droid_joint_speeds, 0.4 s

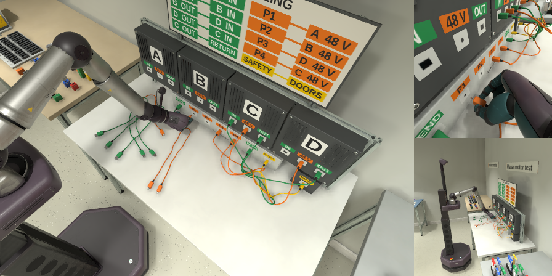R joints -7 77 -15 83 51 -29 49, 690 -117 852, 65 11 -75, 17 -99 0, 3, tips 16 34 124, 16 60 125, 6 45 63, -10 43 56, -22 42 51. Torso joints 825. Base. Camera 145 -603 1760, 47 32 -83, 60 -80 3

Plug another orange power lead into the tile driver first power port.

[-0.04, 0.01, -0.05, -0.04, 0.15, 0.09, -0.13, 1.00, 0.000, 0.000, 0.000, 0.000, 0.000, 0.000, 0.000, 0.000, 0.000, 0.000, 0.000, 0.000, 0.000, 0.000, 0.000, 0.000, 0.000, 0.000, 0.000]
